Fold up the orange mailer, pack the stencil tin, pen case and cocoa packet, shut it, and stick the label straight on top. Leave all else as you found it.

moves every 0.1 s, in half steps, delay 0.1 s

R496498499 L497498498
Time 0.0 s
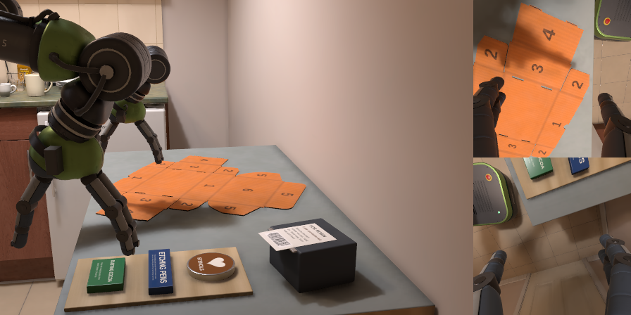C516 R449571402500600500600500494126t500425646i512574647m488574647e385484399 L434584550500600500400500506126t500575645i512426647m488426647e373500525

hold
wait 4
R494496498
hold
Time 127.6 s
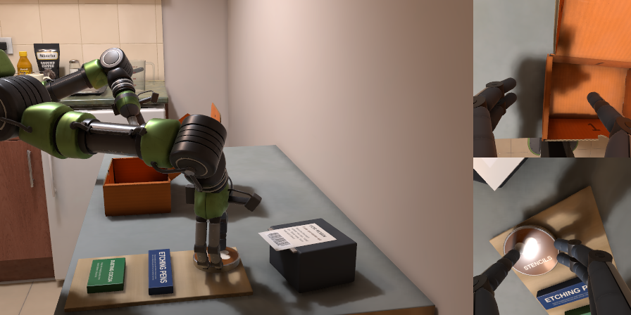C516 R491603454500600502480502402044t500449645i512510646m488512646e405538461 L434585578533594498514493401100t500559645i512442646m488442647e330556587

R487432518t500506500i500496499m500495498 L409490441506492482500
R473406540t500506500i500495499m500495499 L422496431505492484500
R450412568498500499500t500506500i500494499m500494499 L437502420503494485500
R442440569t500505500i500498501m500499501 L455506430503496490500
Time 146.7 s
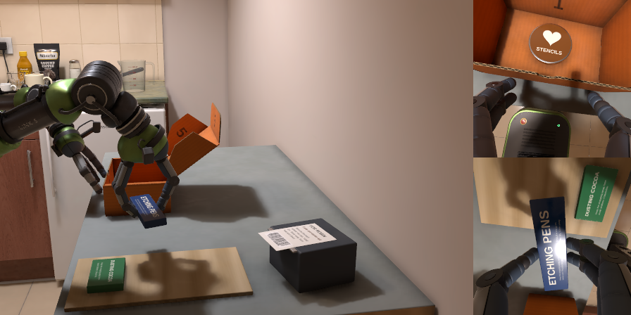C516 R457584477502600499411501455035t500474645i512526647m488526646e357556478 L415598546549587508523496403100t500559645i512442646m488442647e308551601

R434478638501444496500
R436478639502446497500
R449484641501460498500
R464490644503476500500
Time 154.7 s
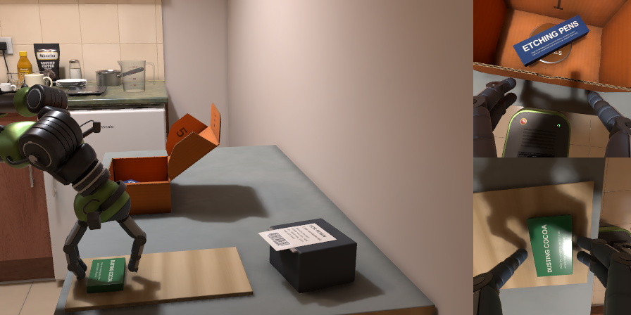C516 R445605447499600500402499482069t500456646i512542647m488543647e350556479 L415598546549587508523496403100t500559645i512442646m488442647e309551601

Rt500505500
Rt500505500i500495500m500495500
Rt500505500i500495500m500495500
Rt500505500i500495500m500495500
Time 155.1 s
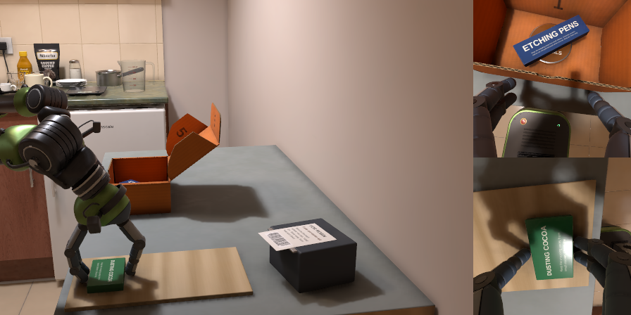C516 R446605447500600500402500482058t500462646i512537647m488537647e350556479 L415598546549587508523496403100t500559645i512442646m488442647e309551601

Rt500501500i500495500m500495500
Rt500503499i500498499m500498499
Rt500508499i500495499m500495499
Rt500513498i500492499m500493499
Rt500512498i500492499m500492499
R499490502t500512498i500490499m500491499
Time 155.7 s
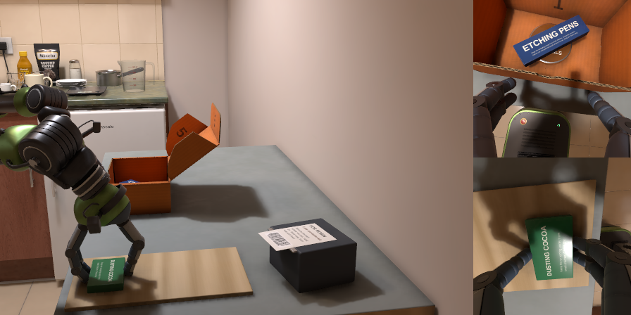C516 R445605447500600500402500482053t500465645i512535647m488535647e350556479 L415598546549587508523496403100t500559645i512442646m488442647e309551601

R499480502i500490498m500490499
R500460500
R499442504
R497420528
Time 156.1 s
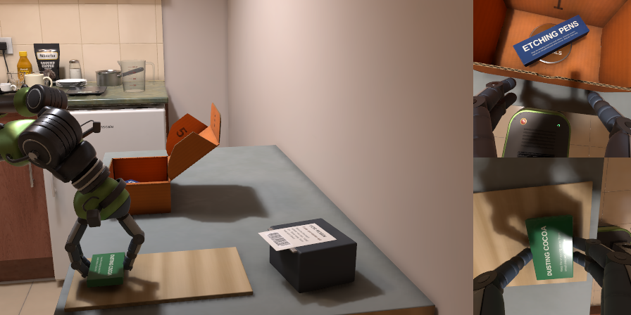C516 R446600447500600500402500482052t500465645i512535647m488535647e350556479 L415598546549587508523496403100t500559645i512442646m488442647e309551601

R495406558500494500500
R494418597498478499500
R494444624500462497500
R493464641500450497500
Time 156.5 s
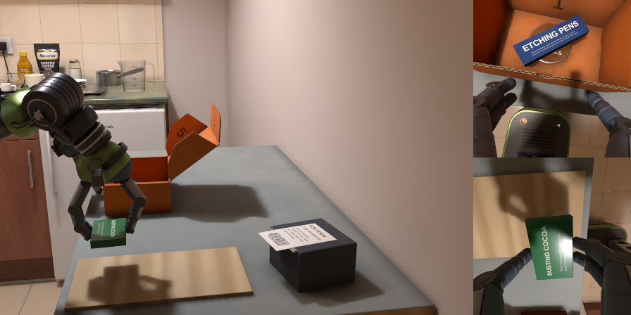C516 R445587460500600499404500473052t500465645i512535647m488535647e349556479 L415598546549587508523496403100t500559645i512442646m488442647e309551601

R497474646501444496500
R496476648501442496500
R497478649501442496500
R495478650502442497500
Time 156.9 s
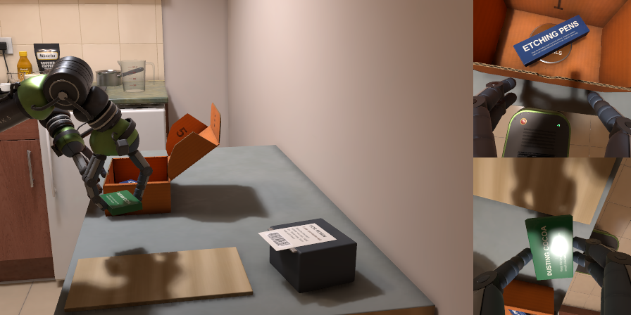C516 R445583485503600499417502444052t500465645i512535647m488535647e347556479 L415598546549587508523496403100t500559645i512442646m488442647e309551601

R495478650502446497500
R493484648502460497500
R489490651
R486496651
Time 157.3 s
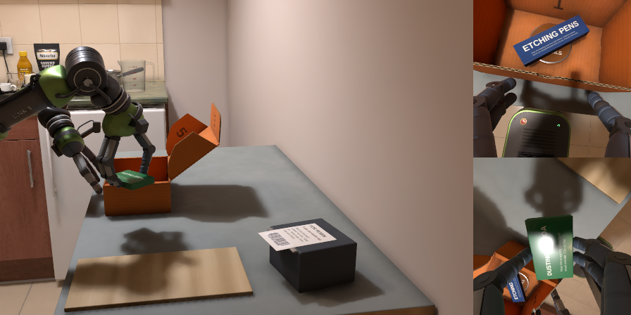C516 R444581509504600500434503425052t500465645i512535647m488535647e351556478 L415598546549587508523496403100t500559645i512442646m488442647e309551601

R486498651
R485500650
R485500650
R483512646
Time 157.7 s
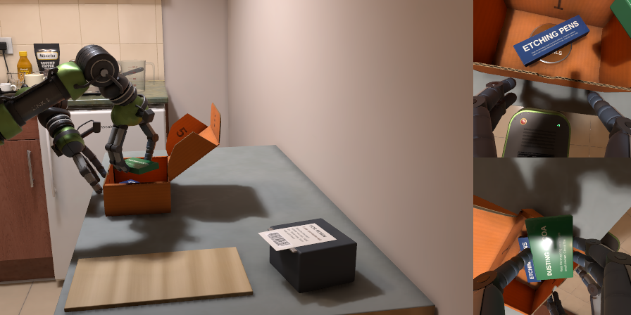C516 R442581534504600500434503425052t500465645i512535647m488535647e358556482 L415598546549587508523496403100t500559645i512442646m488442647e309551601

R484522637
R486522597
R492512551
hold
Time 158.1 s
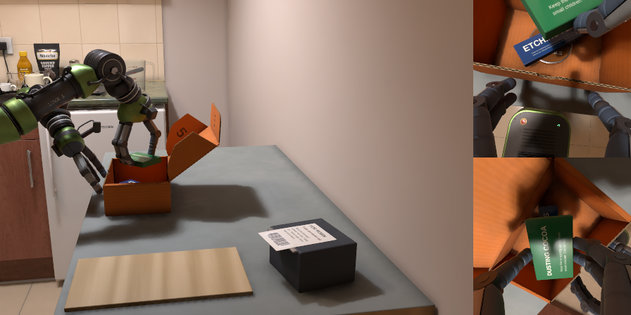C516 R440584552504600500434503425052t500465645i512535647m488535647e362555487 L415599546549587508523496403100t500559645i512442646m488442647e309551601

hold
R498498499
hold
R498508499
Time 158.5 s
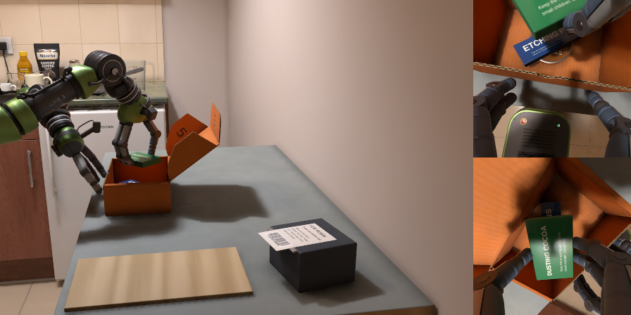C516 R440584553504600501434503425052t500465645i512535647m488535647e363555487 L415598546549587508523496403100t500559645i512442646m488442647e308551601

R500524500499500504500
R498542499500500507500
R500550500499500509500
R501552498
